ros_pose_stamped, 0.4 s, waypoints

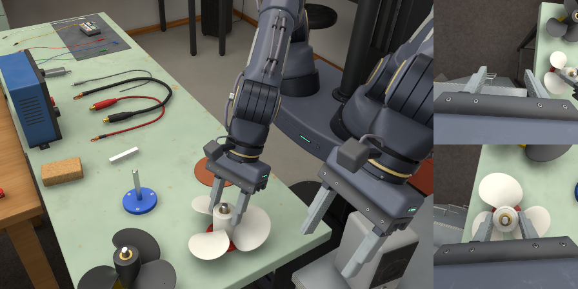R 546 239 74, 35 13 -93, 34 -94 0, 45. L 536 479 230, 43 0 -90, 0 -100 0, 68. Camera 832 688 657, -40 -68 -62, -86 51 0
right_pose: {position: {x: 0.5462, y: 0.2391, z: 0.0736}, orientation: {x: -0.967, y: -0.169, z: -0.187, w: 0.033}}
right_gripper: {position: 0.0446}
left_pose: {position: {x: 0.5362, y: 0.4792, z: 0.2296}, orientation: {x: 0.976, y: 0.000, z: 0.219, w: 0.002}}
left_gripper: {position: 0.0683}

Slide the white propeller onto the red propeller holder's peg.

right_pose: {position: {x: 0.5462, y: 0.2384, z: 0.0729}, orientation: {x: -0.967, y: -0.169, z: -0.187, w: 0.033}}
right_gripper: {position: 0.0676}
left_pose: {position: {x: 0.5363, y: 0.4789, z: 0.2297}, orientation: {x: 0.976, y: 0.000, z: 0.219, w: 0.002}}
